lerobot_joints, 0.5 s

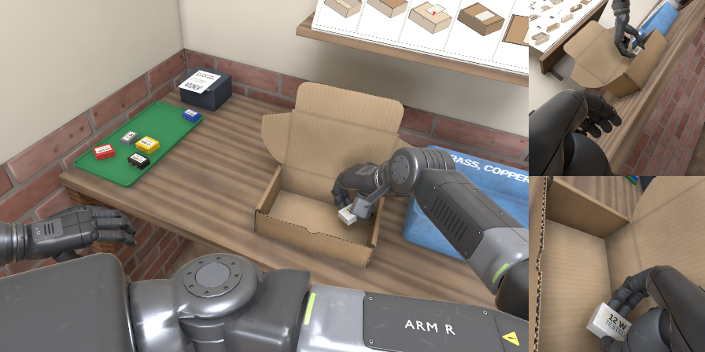R joints 84 129 -82 119 106 -44 -32, 272 -558 65, 4 -17 -98, 97 24 0, 27, tips 14 26 124, 23 69 125, 6 67 125, -10 43 56, -22 41 51. L joints 36 14 -42 132 54 -70 -19, 327 -100 62, 18 -49 -85, 0 87 -50, 60, tips 15 -10 125, 21 -84 125, 4 -84 125, -13 -85 121, -28 -87 109. Torso joints 179. Base. Camera -127 -188 614, 68 -29 -68, -36 -93 4
{"right_j1.pos": 83.5, "right_j2.pos": 129.0, "right_j3.pos": -82.1, "right_j4.pos": 118.8, "right_j5.pos": 106.0, "right_j6.pos": -43.8, "right_j7.pos": -31.7, "right_grip.pos": 28, "right_thumb_x.pos": 14.2, "right_thumb_y.pos": 25.7, "right_thumb_z.pos": 123.7, "right_index_x.pos": 23.0, "right_index_y.pos": 68.8, "right_index_z.pos": 124.7, "right_middle_x.pos": 5.8, "right_middle_y.pos": 67.1, "right_middle_z.pos": 125.1, "right_ring_x.pos": -9.8, "right_ring_y.pos": 43.4, "right_ring_z.pos": 55.6, "right_little_x.pos": -22.0, "right_little_y.pos": 41.5, "right_little_z.pos": 50.8, "left_j1.pos": 35.9, "left_j2.pos": 13.6, "left_j3.pos": -41.7, "left_j4.pos": 132.5, "left_j5.pos": 54.0, "left_j6.pos": -70.0, "left_j7.pos": -18.9, "left_grip.pos": 62, "left_thumb_x.pos": 14.6, "left_thumb_y.pos": -9.7, "left_thumb_z.pos": 124.9, "left_index_x.pos": 21.3, "left_index_y.pos": -84.4, "left_index_z.pos": 125.1, "left_middle_x.pos": 4.3, "left_middle_y.pos": -84.4, "left_middle_z.pos": 125.3, "left_ring_x.pos": -12.7, "left_ring_y.pos": -84.6, "left_ring_z.pos": 121.3, "left_little_x.pos": -27.9, "left_little_y.pos": -86.9, "left_little_z.pos": 109.4, "t1.pos": 179.5, "forward.pos": 0.0, "left.pos": 0.0, "turn_left.pos": 0.0}

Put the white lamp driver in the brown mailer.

{"right_j1.pos": 83.2, "right_j2.pos": 126.5, "right_j3.pos": -90.4, "right_j4.pos": 117.8, "right_j5.pos": 102.3, "right_j6.pos": -36.1, "right_j7.pos": -32.4, "right_grip.pos": 13, "right_thumb_x.pos": 15.2, "right_thumb_y.pos": 33.7, "right_thumb_z.pos": 121.7, "right_index_x.pos": 23.0, "right_index_y.pos": 64.8, "right_index_z.pos": 123.7, "right_middle_x.pos": 5.8, "right_middle_y.pos": 62.1, "right_middle_z.pos": 123.0, "right_ring_x.pos": -9.9, "right_ring_y.pos": 43.6, "right_ring_z.pos": 55.4, "right_little_x.pos": -21.6, "right_little_y.pos": 41.5, "right_little_z.pos": 50.8, "left_j1.pos": 35.8, "left_j2.pos": 13.6, "left_j3.pos": -41.7, "left_j4.pos": 132.4, "left_j5.pos": 54.0, "left_j6.pos": -69.8, "left_j7.pos": -19.0, "left_grip.pos": 62, "left_thumb_x.pos": 14.7, "left_thumb_y.pos": -9.6, "left_thumb_z.pos": 124.8, "left_index_x.pos": 21.8, "left_index_y.pos": -84.9, "left_index_z.pos": 125.4, "left_middle_x.pos": 4.4, "left_middle_y.pos": -84.6, "left_middle_z.pos": 125.4, "left_ring_x.pos": -12.7, "left_ring_y.pos": -84.8, "left_ring_z.pos": 121.3, "left_little_x.pos": -27.8, "left_little_y.pos": -86.9, "left_little_z.pos": 109.4, "t1.pos": 180.1, "forward.pos": 0.0, "left.pos": 0.0, "turn_left.pos": 0.0}
